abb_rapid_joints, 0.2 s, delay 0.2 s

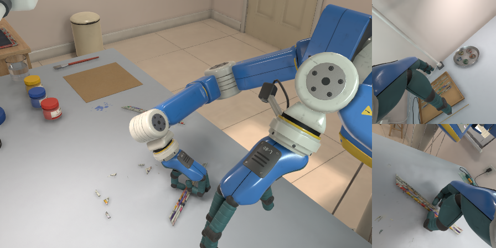R joints 25 58 -21 90 99 -100 -95, 461 -317 -4, 0 0 -100, -49 87 0, 12, tips 17 23 106, 19 56 107, 7 44 74. L joints 88 33 -53 91 57 -98 68, 611 -24 279, 0 0 -100, -100 0 0, 96, tips 15 12 123, 21 -106 124, 4 -106 125. Torso joints 491. Camera 878 190 692, -50 -64 -59, -79 61 1
T_ROB_R: MoveAbsJ [25.2,57.6,-21.3,90.3,98.9,-100.3,-95.1], vmax, fine, tool0;
T_ROB_R: g_MoveTo 11.9;
T_ROB_R: Set_thumb [16.7,23.0,106.4];
T_ROB_R: Set_index [18.6,56.0,107.4];
T_ROB_R: Set_middle [6.5,43.8,73.7];
T_ROB_L: MoveAbsJ [88.1,32.9,-53.0,91.2,57.2,-98.1,67.6], vmax, fine, tool0;
T_ROB_L: g_MoveTo 96.0;
T_ROB_L: Set_thumb [15.2,12.0,123.1];
T_ROB_L: Set_index [21.2,-105.7,124.2];
T_ROB_L: Set_middle [4.1,-106.2,125.3];
Set_torso [491.2];

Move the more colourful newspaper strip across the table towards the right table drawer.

T_ROB_R: MoveAbsJ [25.2,57.6,-21.4,90.1,98.8,-100.3,-95.3], vmax, fine, tool0;
T_ROB_R: g_MoveTo 7.3;
T_ROB_R: Set_thumb [16.7,27.6,105.5];
T_ROB_R: Set_index [18.7,52.7,106.1];
T_ROB_R: Set_middle [6.5,43.8,70.7];
T_ROB_L: MoveAbsJ [88.1,32.9,-53.1,91.1,57.1,-98.1,67.6], vmax, fine, tool0;
